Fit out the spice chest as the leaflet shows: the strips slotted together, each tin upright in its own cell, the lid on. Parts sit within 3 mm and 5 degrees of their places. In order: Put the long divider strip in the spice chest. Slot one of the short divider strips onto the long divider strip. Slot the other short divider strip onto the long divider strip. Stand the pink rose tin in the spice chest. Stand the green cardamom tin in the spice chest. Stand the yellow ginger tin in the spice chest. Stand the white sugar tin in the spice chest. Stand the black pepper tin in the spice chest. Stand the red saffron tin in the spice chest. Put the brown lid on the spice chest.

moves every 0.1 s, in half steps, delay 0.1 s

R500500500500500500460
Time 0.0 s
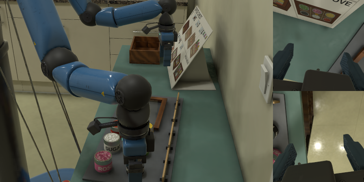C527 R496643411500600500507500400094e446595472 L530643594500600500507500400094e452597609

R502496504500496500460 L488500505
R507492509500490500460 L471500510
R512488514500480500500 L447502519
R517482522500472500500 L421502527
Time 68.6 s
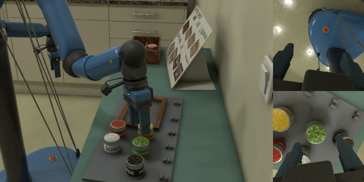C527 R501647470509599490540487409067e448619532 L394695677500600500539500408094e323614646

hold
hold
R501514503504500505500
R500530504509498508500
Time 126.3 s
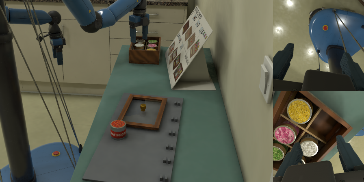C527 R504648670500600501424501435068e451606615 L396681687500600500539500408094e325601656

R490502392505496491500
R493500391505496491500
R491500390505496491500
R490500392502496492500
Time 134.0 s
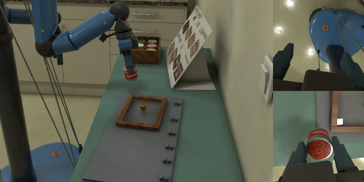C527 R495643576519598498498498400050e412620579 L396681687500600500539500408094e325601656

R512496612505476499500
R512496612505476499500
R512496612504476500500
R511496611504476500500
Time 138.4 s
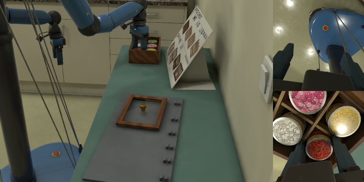C527 R504660669500600500563500422054e449608611 L396681687500600500539500408094e325601656

R499476497
R498464499
R500456488500498500500
R501460459500494500500
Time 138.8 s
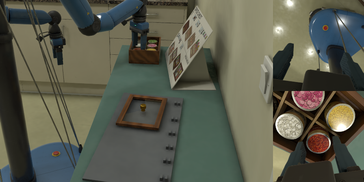C527 R504654669500600500563500422054e450608612 L396681687500600500539500408094e325601656

R502472429501490498483
R503486409505488496500
R505496398507486492500
R505500394505486491500
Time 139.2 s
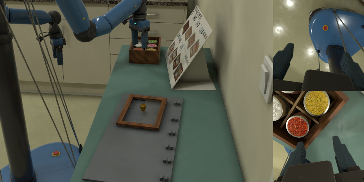C527 R504649653502600503569501428054e446612603 L396682687500600500539500408094e325601656

R505502394501486491500
R503502397500486493500
R503502397499486495500
R504502395496486495500
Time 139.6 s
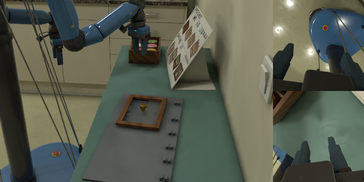C527 R505649629508600506576498436037e437618590 L396681687500600500539500408094e325601656

R505502394494486494500
R505502394496486495500
R503502393495486497500
R503502393492486498500
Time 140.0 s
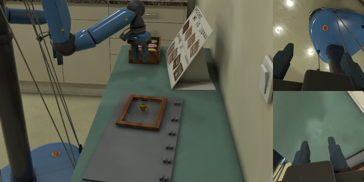C527 R505649606511599504583494444037e429619582 L396681687500600500539500408094e325601656

R503502393492486498500
R505500394491486499500
R503500393493486500500
R503502393493486500500
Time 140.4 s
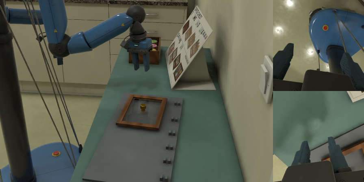C527 R506649583511599501588490454037e425620579 L396681687500600500539500408094e325601656

R503502393493486500500
R503502393492486502500
R503502393492486502500
R502500394493486503500
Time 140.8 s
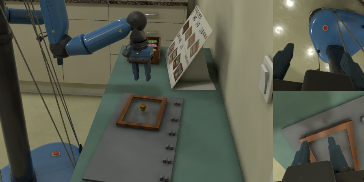C527 R506649559511599498593489465037e426620578 L396681687500600500539500408094e325601656

R503502397495486504500
R504502403495488504500
R503500416496490502500
R502500438496492502500
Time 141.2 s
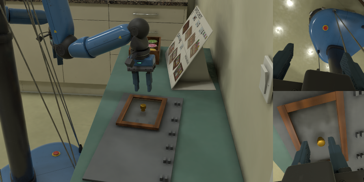C527 R506650538508600496596491474037e432619573 L396681687500600500539500408094e325601656

R501500463
hold
hold
R500498500
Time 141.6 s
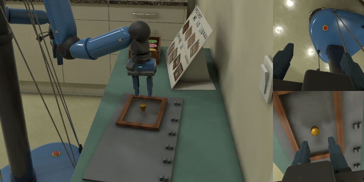C527 R506650531508600495597492477037e435618570 L396681687500600500539500408094e325601656

hold
R500506500501498503500
R500520504505498508500
R499534509507500511500
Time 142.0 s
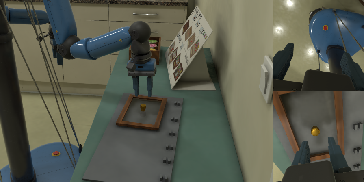C527 R506651531506600496597493478037e436618570 L396681687500600500539500408094e325601656

R499544509506500510500
R500546507503498507500
R500538504
R499530502
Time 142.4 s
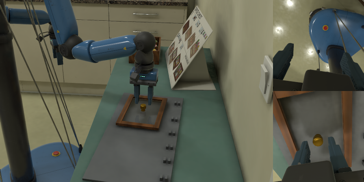C527 R506660533500600500598500478037e437618569 L396681687500600500539500408094e325601656

R498526499
R498520499
R500510500
hold
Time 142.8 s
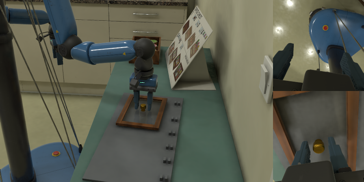C527 R506665533500600500598500478037e436618570 L396681687500600500539500408094e325601656

hold
R500498500500500500462
hold
hold
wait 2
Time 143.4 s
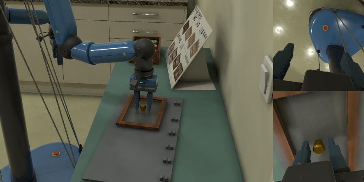C527 R506665533500600500598500478028e436618570 L396681687500600500539500408094e325601656

hold
hold
hold
R500478500
R501456503501500498500
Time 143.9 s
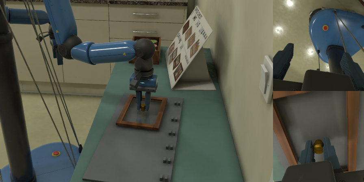C527 R506665533500600500598500478021e436618570 L396681687500600500539500408094e325601656

R504440521500500493500
R503436546496500491500
R503448576495498488500
R505468598499498490500
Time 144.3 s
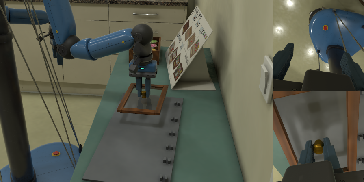C527 R507652540505600498597494478021e435618571 L396681686500600500539500408094e325601656

R506482608501498494500
R507490609503496495500
R506494608503496495500
R505492610505498496500
